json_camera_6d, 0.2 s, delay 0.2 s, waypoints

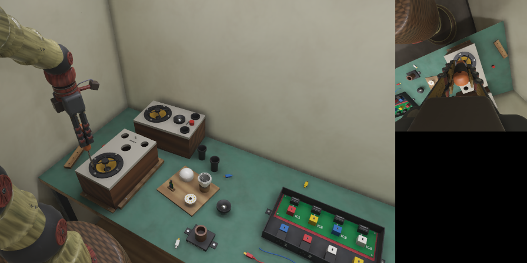R -373 16 962, 1 75 66, -64 -51 57, 31. Base. Camera 954, 0 -76 -65
{"arm": {"position": [-0.373, 0.016, 0.962], "rotation": [-0.765, 0.431, -0.478, -0.644, -0.506, 0.574], "gripper": 0.031}, "base": [0.000, 0.000, 0.000]}

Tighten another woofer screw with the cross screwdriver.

{"arm": {"position": [-0.372, 0.025, 0.967], "rotation": [-0.324, 0.627, -0.709, -0.946, -0.220, 0.238], "gripper": 0.001}, "base": [0.000, 0.000, 0.000]}
